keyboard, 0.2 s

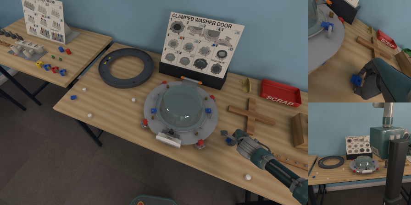R 408 787 294, -6 100 5, 57 0 82, 12, tips 15 28 124, 15 65 126, 6 43 74, -10 40 66, -21 39 60. Base. Camera 1603, 0 82 57, 100 0 0

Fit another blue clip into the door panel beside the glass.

> x12 thumb 0 2 0 index 0 -1 0
